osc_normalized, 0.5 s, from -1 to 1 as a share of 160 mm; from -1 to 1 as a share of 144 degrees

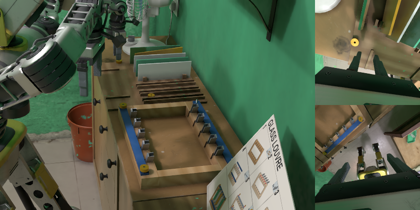R 278 -24 326, 0 0 -100, 0 -100 0, 110. L 163 705 72, 0 -1 -100, 47 -88 1, 36. Base. Camera 638 -1161 941, -13 86 -50, 98 18 5

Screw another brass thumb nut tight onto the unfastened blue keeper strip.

[0.000, 0.000, 0.000, 0.000, 0.000, 0.000, -1.00, -0.086, 0.239, -0.069, 0.002, 0.001, 0.037, 0.33, 0.000, 0.000, 0.000]
